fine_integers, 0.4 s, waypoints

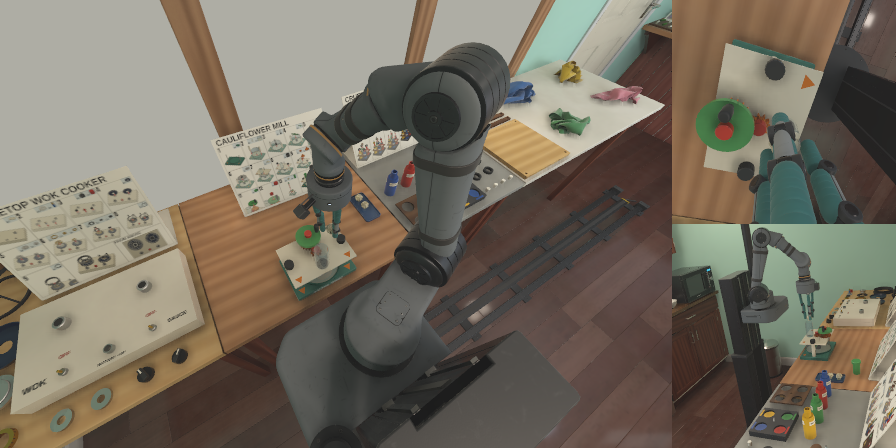R 354 -65 237, 1 -1 -100, -52 -85 0, 30. Base. Head -31 55. Camera 1 132 837, 49 -29 -82, -52 -86 0
35375,-6520,23679,30179,-8514,224,2976,0,0,0,-5435,9659

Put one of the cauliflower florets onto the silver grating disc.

33399,-2055,23079,30335,-8131,-39,2564,1,-42,0,-5281,9689
